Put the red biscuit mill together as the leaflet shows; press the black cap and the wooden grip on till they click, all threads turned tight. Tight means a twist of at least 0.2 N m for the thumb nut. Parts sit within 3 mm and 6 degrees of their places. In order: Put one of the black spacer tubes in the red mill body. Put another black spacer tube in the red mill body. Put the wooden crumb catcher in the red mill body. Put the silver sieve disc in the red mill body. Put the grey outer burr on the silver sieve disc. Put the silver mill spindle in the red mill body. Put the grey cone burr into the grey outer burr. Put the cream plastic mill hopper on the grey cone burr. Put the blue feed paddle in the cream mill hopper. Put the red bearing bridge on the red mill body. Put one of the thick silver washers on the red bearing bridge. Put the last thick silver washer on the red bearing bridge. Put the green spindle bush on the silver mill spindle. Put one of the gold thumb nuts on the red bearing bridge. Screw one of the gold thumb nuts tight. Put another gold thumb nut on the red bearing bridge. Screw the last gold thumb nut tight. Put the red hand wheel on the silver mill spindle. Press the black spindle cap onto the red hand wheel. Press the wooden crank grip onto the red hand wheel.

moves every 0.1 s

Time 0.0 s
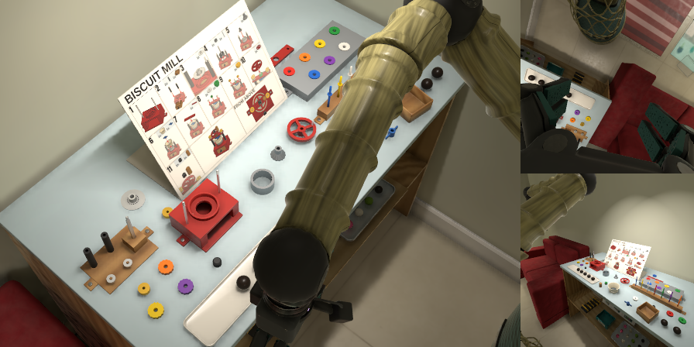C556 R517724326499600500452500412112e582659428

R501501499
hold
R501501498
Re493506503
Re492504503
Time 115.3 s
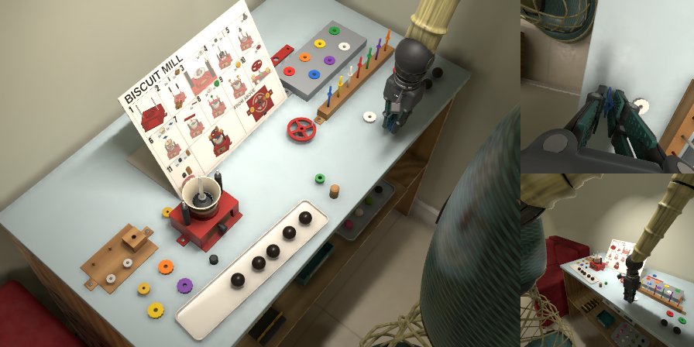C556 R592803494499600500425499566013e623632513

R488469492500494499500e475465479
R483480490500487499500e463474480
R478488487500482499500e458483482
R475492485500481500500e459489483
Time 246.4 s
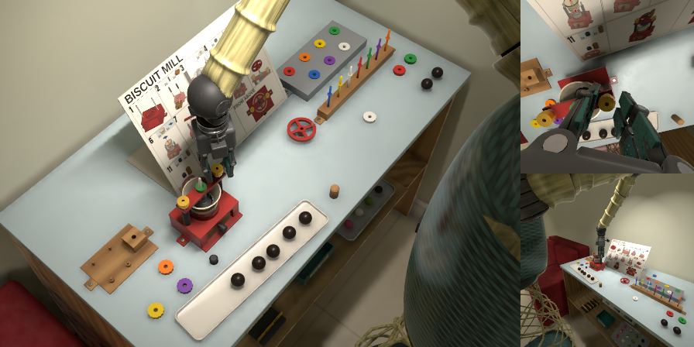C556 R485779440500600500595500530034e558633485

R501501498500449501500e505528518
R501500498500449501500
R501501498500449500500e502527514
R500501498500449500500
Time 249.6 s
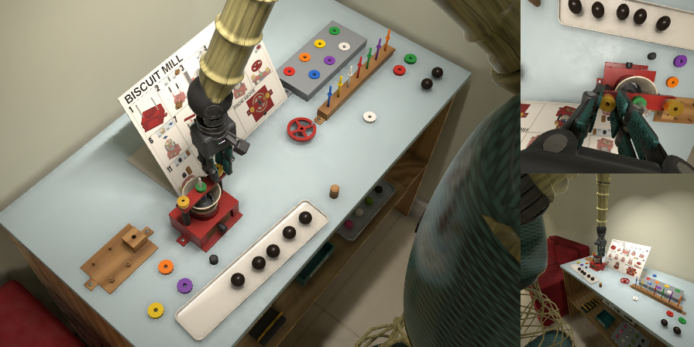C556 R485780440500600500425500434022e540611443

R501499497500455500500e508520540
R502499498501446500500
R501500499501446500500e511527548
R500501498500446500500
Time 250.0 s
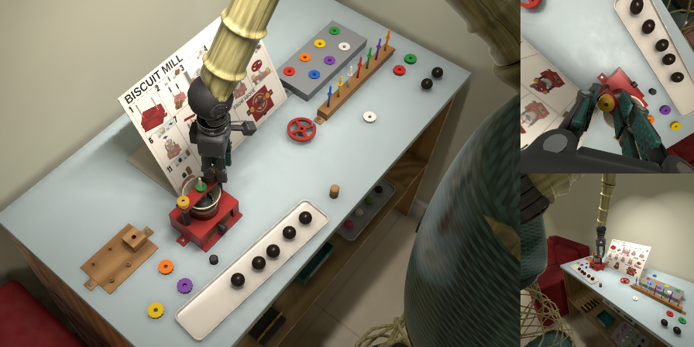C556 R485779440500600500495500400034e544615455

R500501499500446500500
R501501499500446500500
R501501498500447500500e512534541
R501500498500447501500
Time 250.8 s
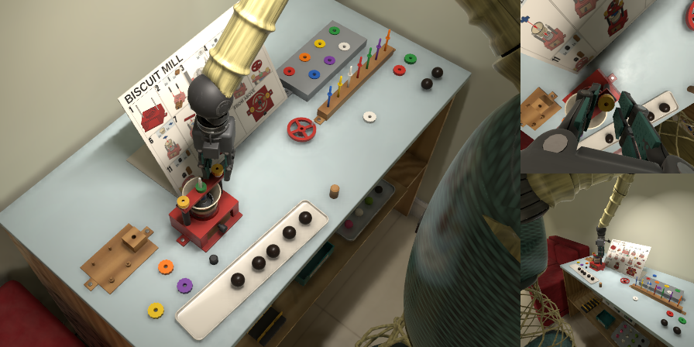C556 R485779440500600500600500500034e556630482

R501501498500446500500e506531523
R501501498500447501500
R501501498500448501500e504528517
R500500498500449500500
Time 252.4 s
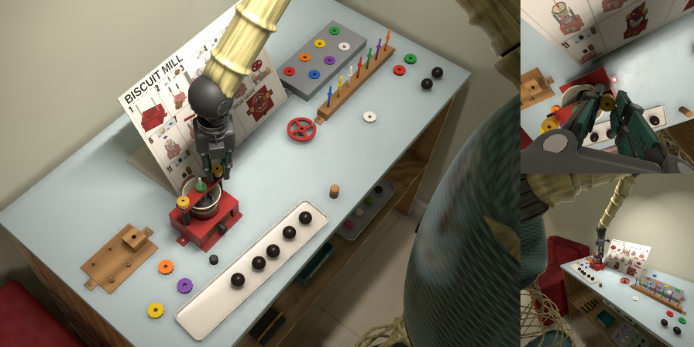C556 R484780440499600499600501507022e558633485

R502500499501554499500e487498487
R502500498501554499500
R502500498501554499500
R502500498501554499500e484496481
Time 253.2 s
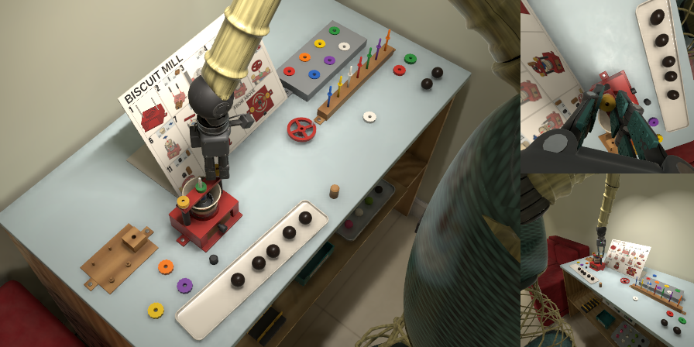C556 R484780440499600499502499400022e547618463

R501499498500554499500
R501499498500554499500e484502478
R501499498500554499500
R501499498500544499500
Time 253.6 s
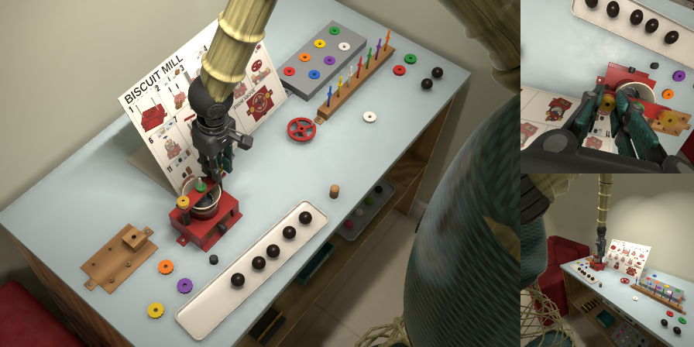C556 R485780440500600499437499423022e542613448

R501499498501523499500
hold
hold
hold
hold
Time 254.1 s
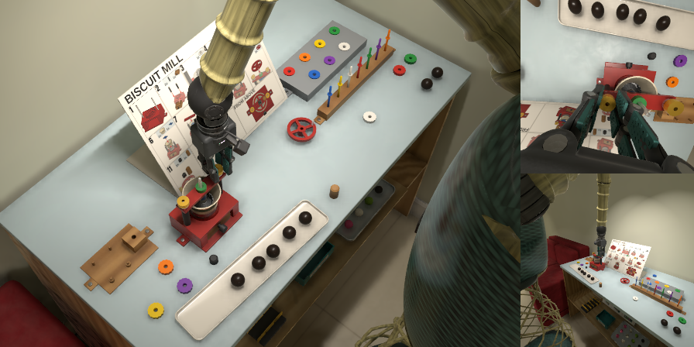C556 R485780440500600500422500437022e540612444

R501499498500477500511e503517529
R501499498500454500500
R501499498500446500500e511525548
R501500499501446500500
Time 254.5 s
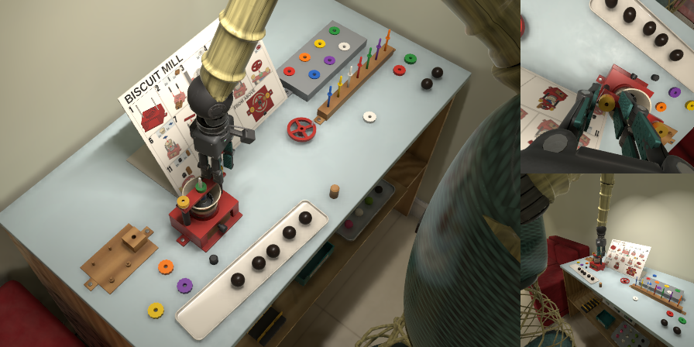C556 R485779440500600500465500406034e544614454

R501501499501446500500e512531547
R501501498500446500500
R500501499500447500500
R501501499500447501500e511534539
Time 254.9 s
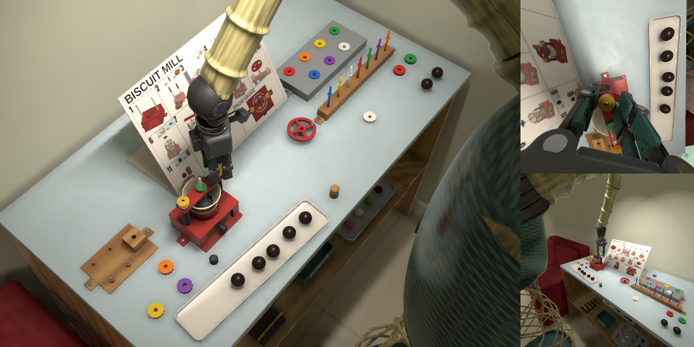C556 R485779440500600500544500410034e550621469

R501501497500446501500
R501500497500446500500
R500500498500447500500e509533531
R500501499500447500500
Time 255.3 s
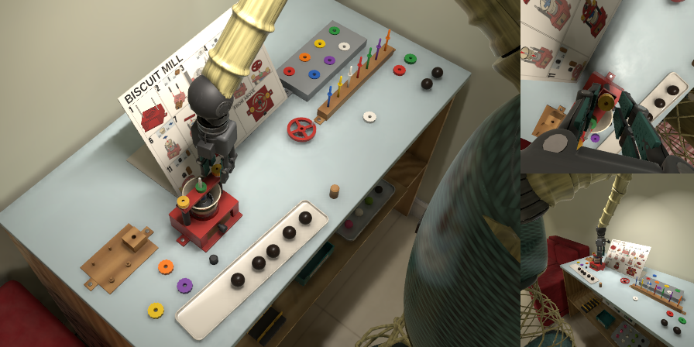C556 R485779440500600500592500461034e555629480

R501502499500446500500e506532524
R501501498500446501500
R501500498500447501500e505529519
R500500498500448500500
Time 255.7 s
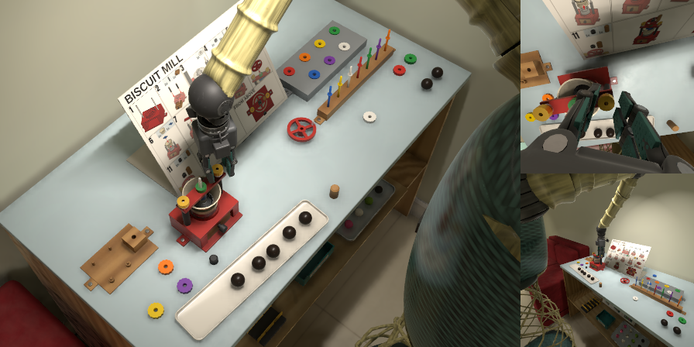C556 R485779440500600500588500548034e560636488

R501501498500449500500e502527514
R501501498500449501500
R501501498500449501500e503523512
R500500498500450500496e501525511
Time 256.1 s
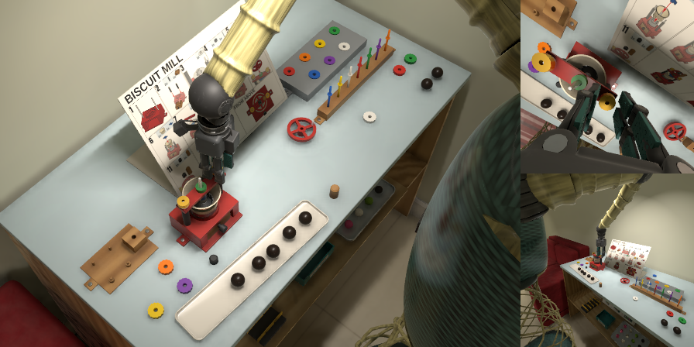C556 R485780440500600499529501596034e562642493

R500500499501479500500
R500501499501521500485e493507498
R500501497500545500500
R501500498500551500500e490500492
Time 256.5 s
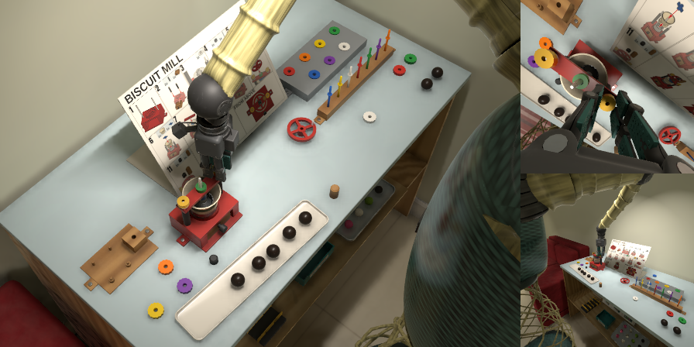C556 R484780440500600500540500592023e562642493

R501500498500552500500
R501500498500552500500e490499491
R501500498501552499504
R501500499500553499500e489497490
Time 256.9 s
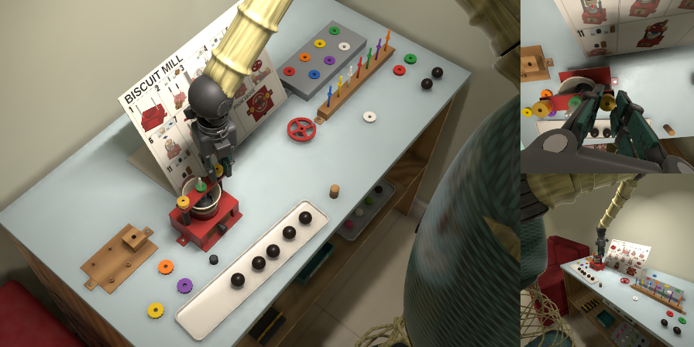C556 R484780440499600500593501537022e559636487

R502500499500554499500e488498489
R502500499501554499500e487497487
R502500499501554499500
R502500498501554499500e485496484
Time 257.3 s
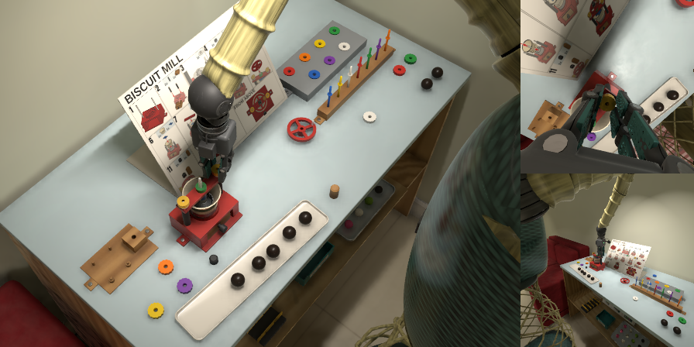C556 R484780440499600499591500459023e555629480

R502500498501555499500
R502499498500555499500
R502499498500554499500e484497480
R502499498501554499500
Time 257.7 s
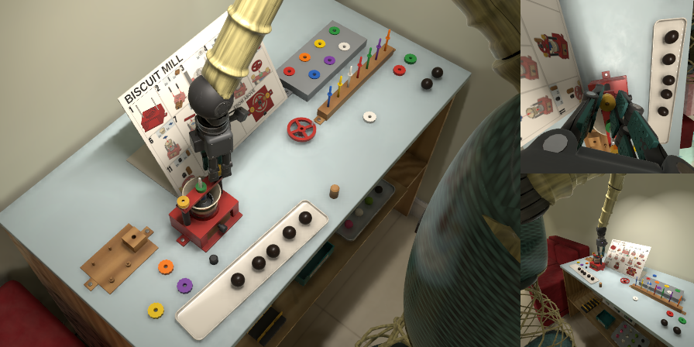C556 R484780440499600499532500405023e550621468

R502499498500554499500e483499478
R502499498500554499500
R502499498500554499500e484501479
R501499498500554499500
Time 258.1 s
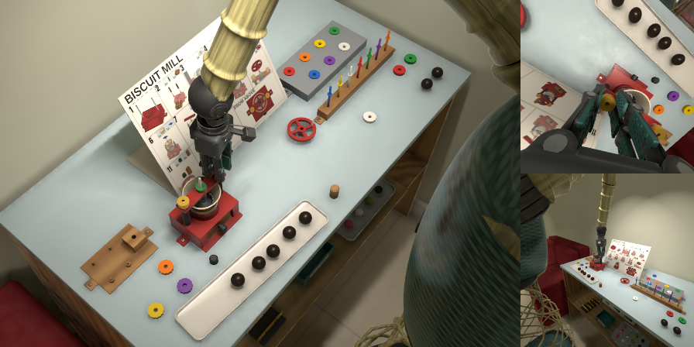C556 R484780440499600499453499412023e544614454

R501499498500543499500
R501499498501522499500
hold
hold
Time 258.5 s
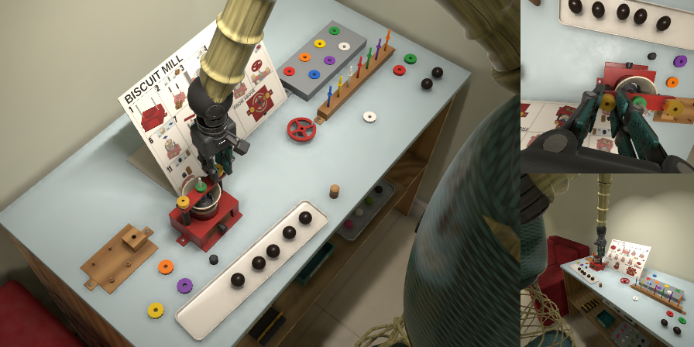C556 R485780440500600500422500437023e541612446

R501499498500500500500
hold
R501499498500490500511
R501499497500468500500e506520535
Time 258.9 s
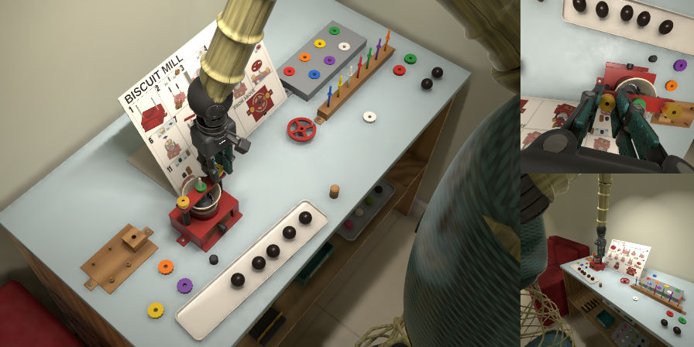C556 R485780440500600500426500433025e541612447

R502499498500452500500
R502501500501447500500e512528548
R501501499501446500500
R500501498500446500500
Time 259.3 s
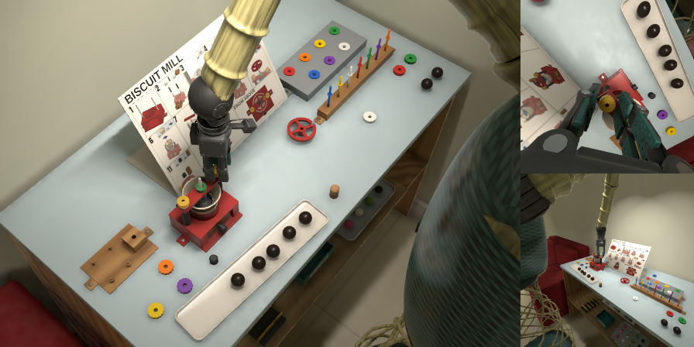C556 R485779440500600500503500400034e547617461

R500500498500446500500
R501501498500447500500e511535540
R501501498500447500500
R501501499500446500500e510535534
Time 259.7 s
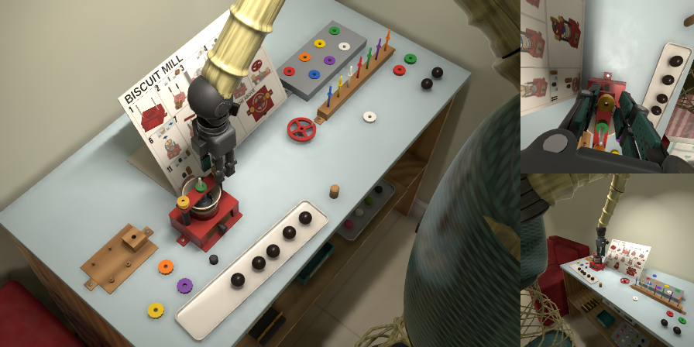C556 R485779440500600500575500433034e553625475

R500500498500446501500
R500501498500446501500e508531527
R501501498500446500500
R501501498500447500500e505531521
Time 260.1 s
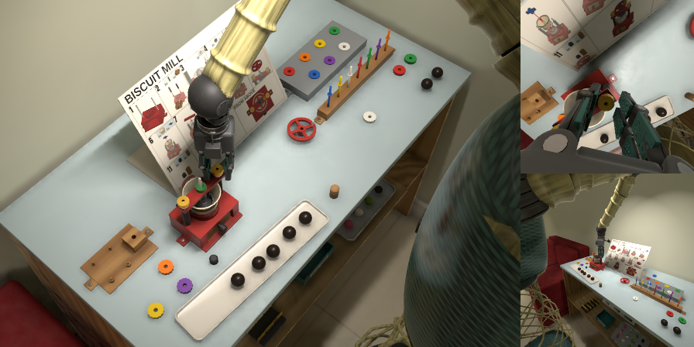C556 R485779440500600500600500508034e557633485

R501501498500447500500
R501501499500448501500e504528517
R500500498500448501500
R501501498500449500500e502526513
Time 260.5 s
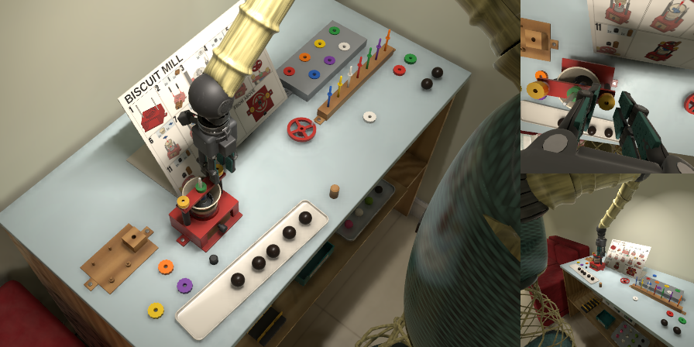C556 R485780440500600500572501570034e561639491

R500500498500449500500
R500501498500449500500e502523511
R500500498500458501496
R501501498500495500500e496512502
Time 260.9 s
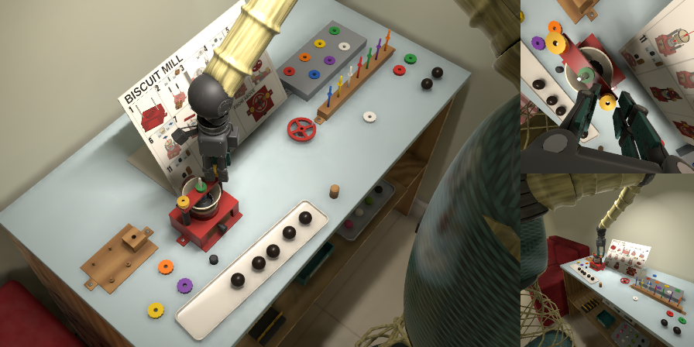C556 R485779440500600499507501600030e563644495

R501500499501533500483e493505497
R500500498501549500500
R501500499500552500500e490499492
R501500498500552500500e490499492
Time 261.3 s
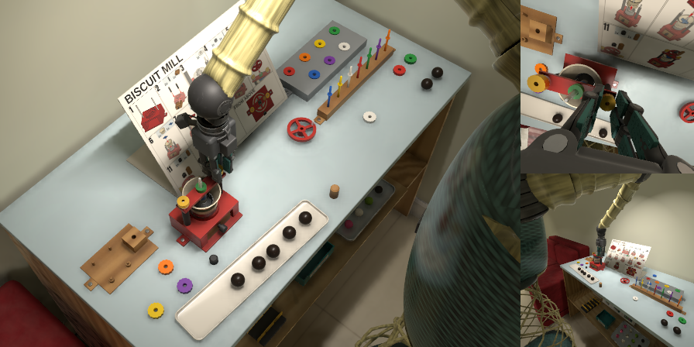C556 R484780440500600500563501577023e561640492

R501500498500552500500e490500492
R501500499500553500500
R501500499500554499504e488498489
R502500499501554499500e488498489
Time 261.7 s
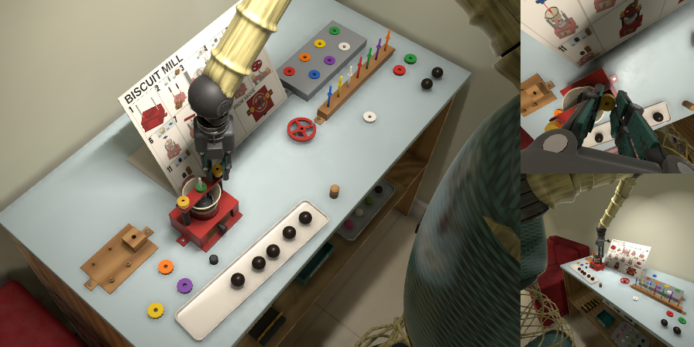C556 R484780440499600499600501499023e558635486

R502500499501554499500
R502500499501554499500e486496485
R502499499501554499500
R502499499500554499500
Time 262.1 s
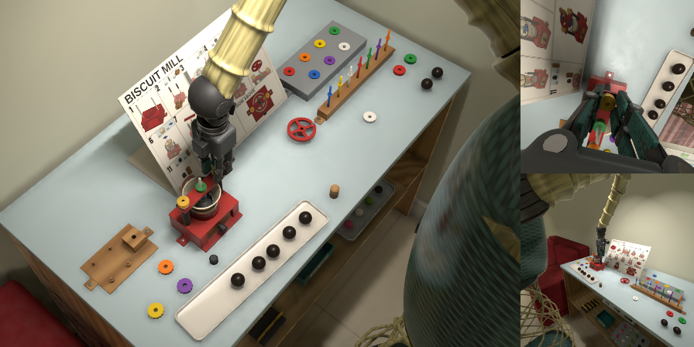C556 R484780440499600500569500427023e554627478

R502499498500554499500e484496481
R502499498501555499500
R502499498501555499500e483497478
R501499498500554499500
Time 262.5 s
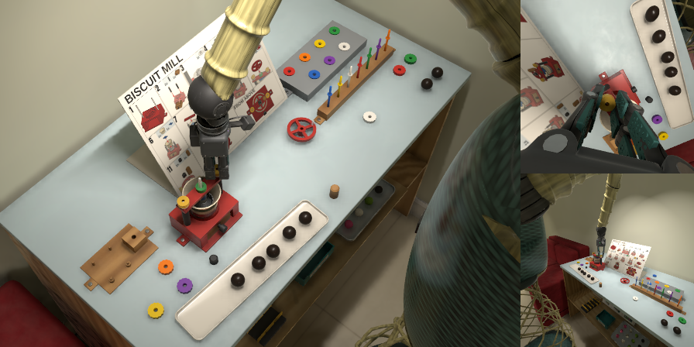C556 R485780440500600500505500400023e548619465

R501499498500555499500
R501499498500556500500e482499475
R501499498501555500500
R500499498501538499500
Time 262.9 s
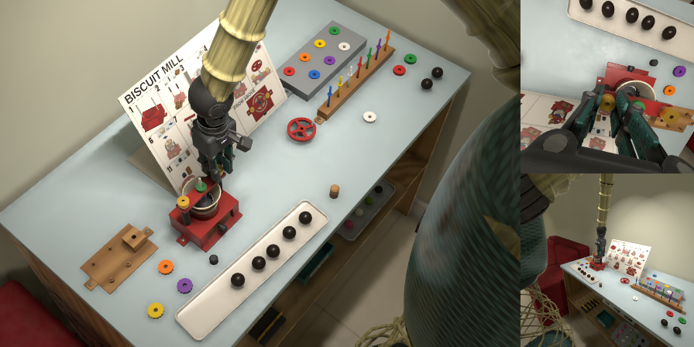C556 R485780440500600500427500432023e542613450

R501499498500515499500
hold
R501499498500501500500
hold
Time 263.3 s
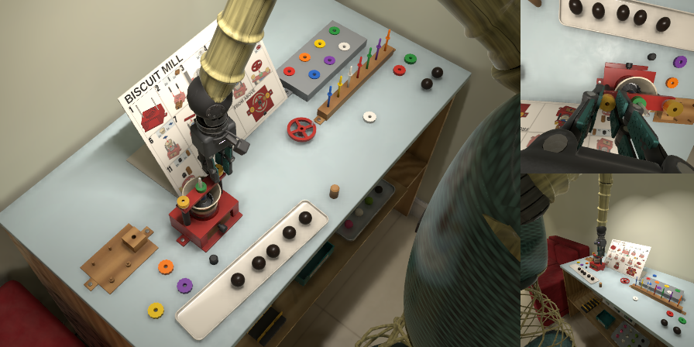C556 R485780440500600500423500437022e541612448

R501499498500499500512
R501499498500482500500e503518526
R501500498500459500500
R501501499500447501500e511528547
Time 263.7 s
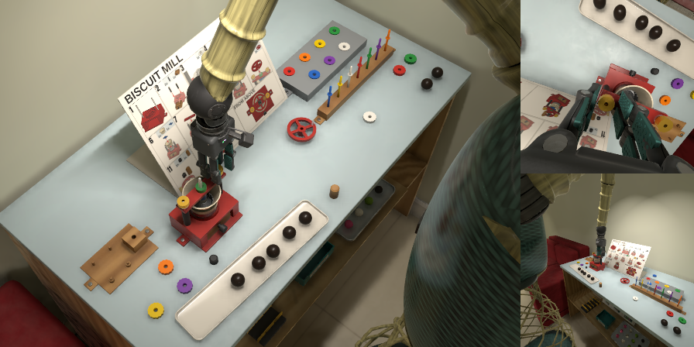C556 R485779440501600500444500417034e544614453

R501501499500445501500
R501501499501445500500e512533546
R500500498501445500500
R500501498500445500500
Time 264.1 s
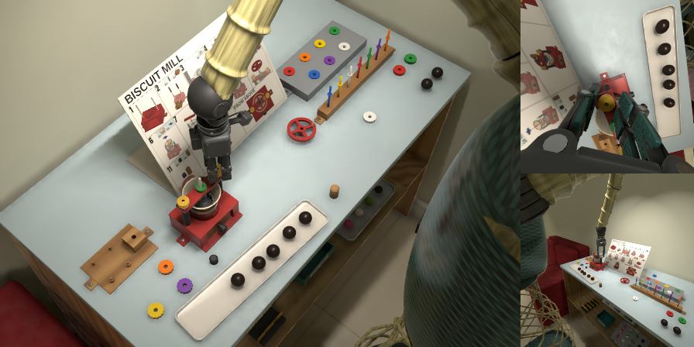C556 R485779440500600500534500406034e550621469

R501501498500445500500e511535538
R501501498500446500500
R501501499500448501496
R500500498500482501500e501521514
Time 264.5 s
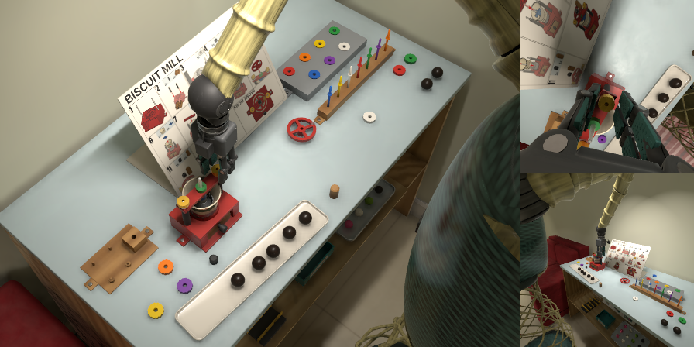C556 R485780440500600500589500454031e555629480

R500500498500526500482
R500500497500550500500e486498485
R501500497500555500500
R501500498500557500500e484496480
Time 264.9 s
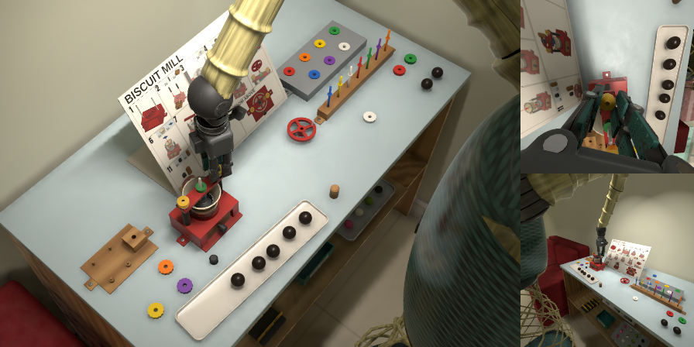C556 R484780440500600500548500412023e552624473

R502500498500557499492
R501500498500557499500
R501500498501557499500e482497475
R501500498501557500500
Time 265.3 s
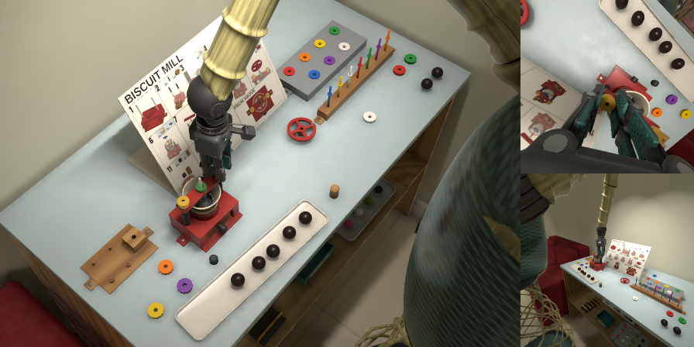C556 R485780440500600499467500406023e546617460

R501500498501555500500
R501499498500539500500
R501499498500516500500
R501499498500504500500
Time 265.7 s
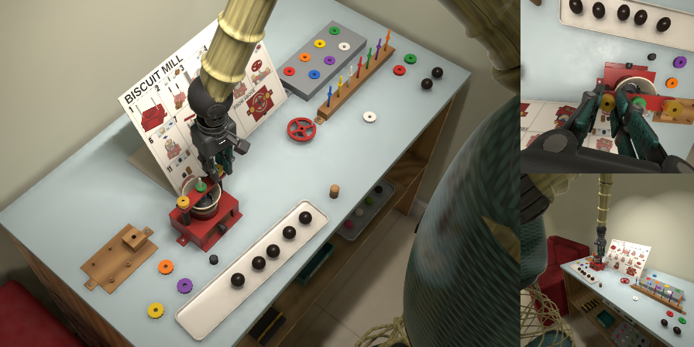C556 R485780440500600500423500436022e542613449

R501499498500501500504
R501499498500501500490e498515516
R501499498500513500500e496513509
R501499498500528500500
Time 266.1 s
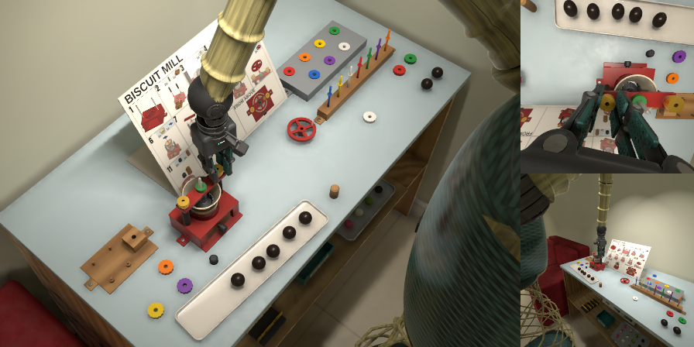C556 R485780440500600500416500446022e542612448

R501499498500536500500
R500499498500540500500
R500499498500540499500e489509491
R501499498500538500500
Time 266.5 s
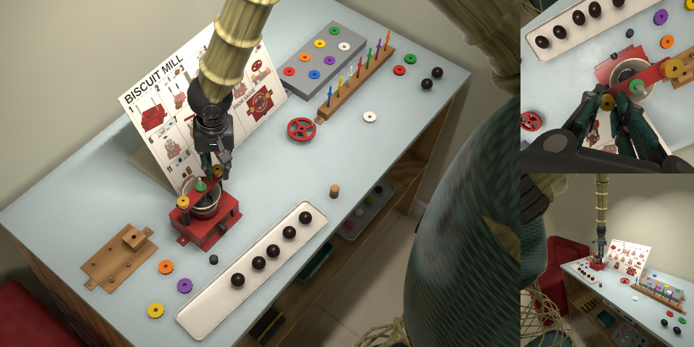C556 R485780440500600499400500499023e539611439

R501500498500525500500
R500500498500512500500
hold
hold
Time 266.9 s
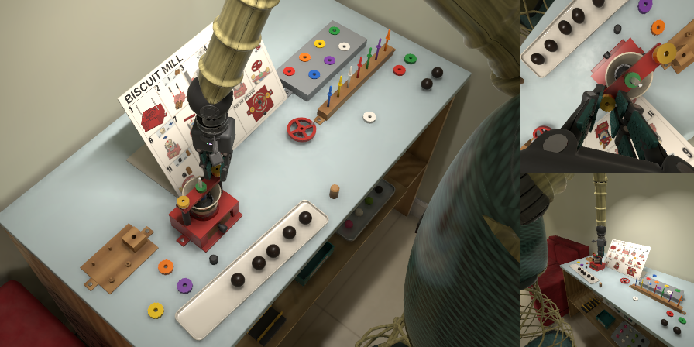C556 R485780440500600499401500516022e537610436

R501500498500500500512
hold
hold
R500500499
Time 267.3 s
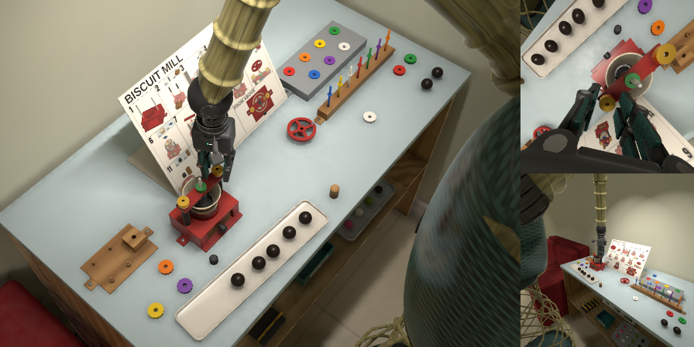C556 R485780440500600499401500516034e538610436

hold
hold
R501489498
R500478498
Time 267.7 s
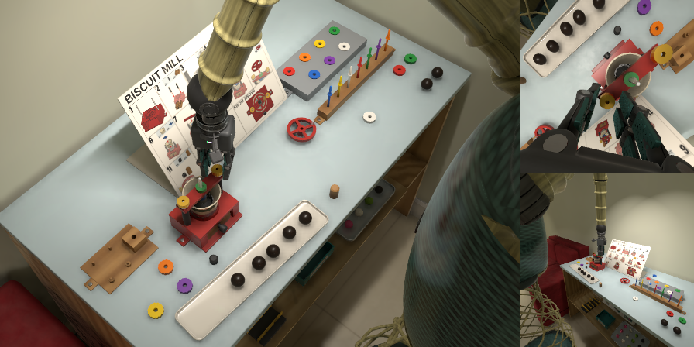C556 R485776440500600499401501516034e539609436

R499475496501499500500
R497480494500497500500e505500511
R495488492500491500500e502506517
R494494492500485500500e498511518
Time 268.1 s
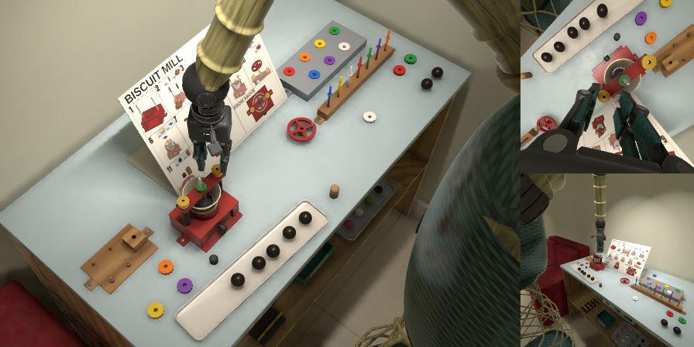C556 R483769438500600500400500506034e543603436

R493498490500482500500
R492498489500481500500
R492499488500481500500
R493499488500482500500
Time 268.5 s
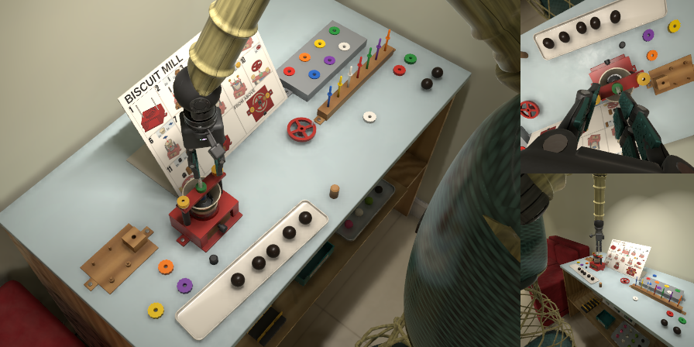C556 R480768434501600500402501478034e543604438

R492500488500482500500
R491500488500482501500
R492500488500482501500e493520519
R493500487500482500500e493520519
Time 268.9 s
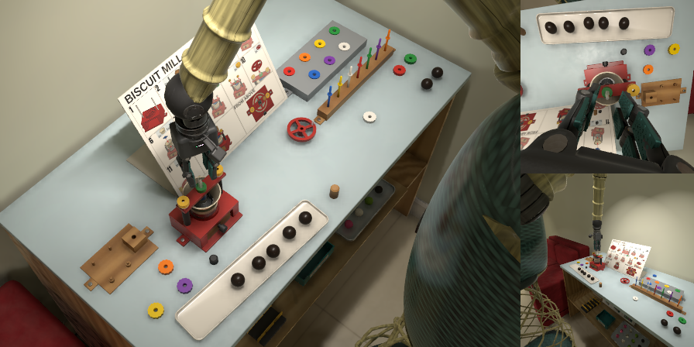C556 R476768429500600500412500453034e542606440

R492501488500482500500e493521518
R492501488500482500500e492522517
R492501488500482500500e492522517
R492501488500482500500e492522517
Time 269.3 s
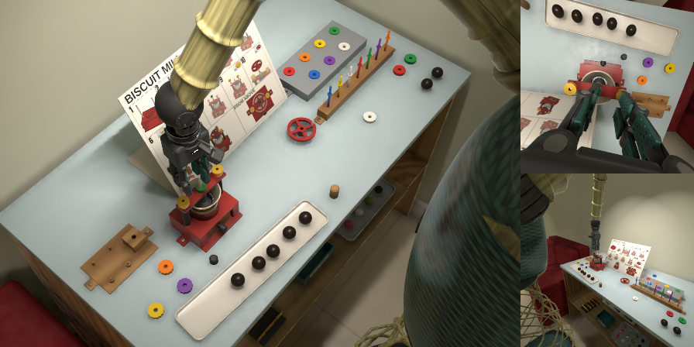C556 R472768425501600500428500430034e541609442

R492502488500482500500e491523517
R492502489500482501500e491523517
R494503490500482501500e492524518
R495506491500484500500e491525517
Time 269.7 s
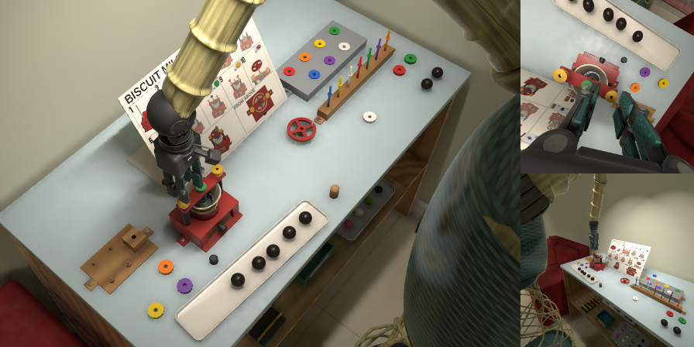C556 R469769421501600500449500414034e540612445

R496512492500490500500e488527512
R497519494e485529508
R499523496e484530507
R499522498501500501500e485528507
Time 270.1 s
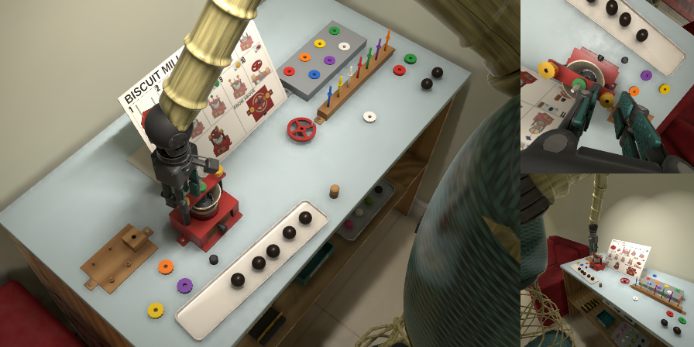C556 R468777419501600500454500411034e536618445

R501514498e489524509
Re494518510
hold
hold
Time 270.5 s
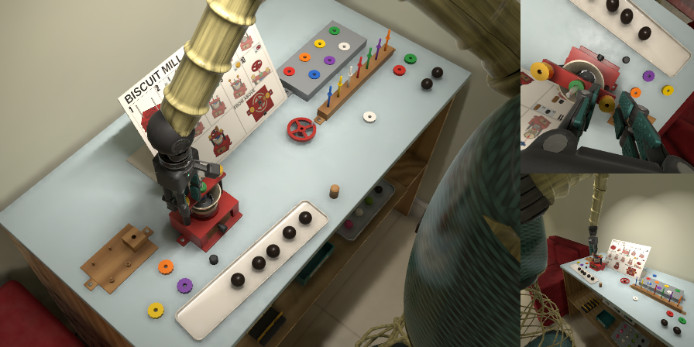C556 R468779419500600500455500411034e534620444

R499500499500500500478
hold
hold
R500501498500503500500
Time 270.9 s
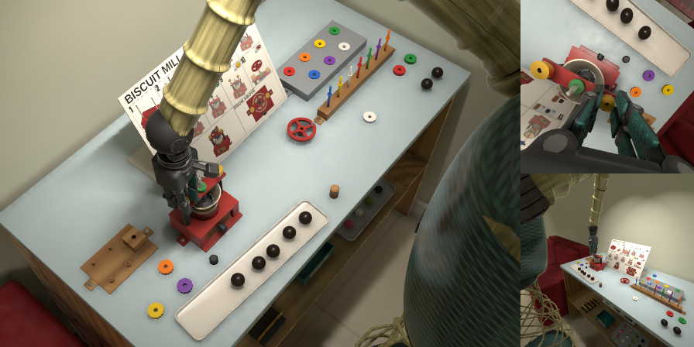C556 R468779419500600500454500411022e534621444

R500501498500519500500
R500501498500536500500
R501500498500545500500
R501500498500548500500
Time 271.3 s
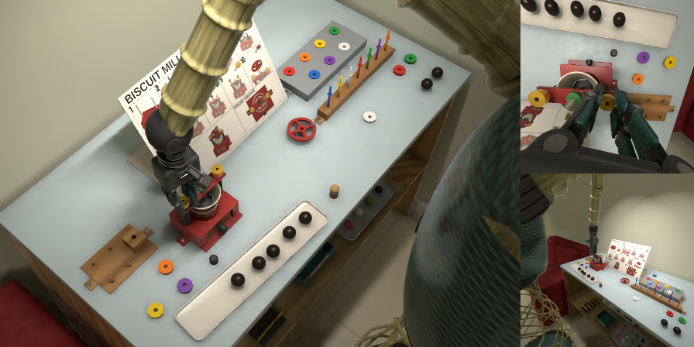C556 R467780420500600499417500445023e532618436

R501500498501548500500e489506480
R501500498501546500500
R501500498500529500500
R501500498500511500500
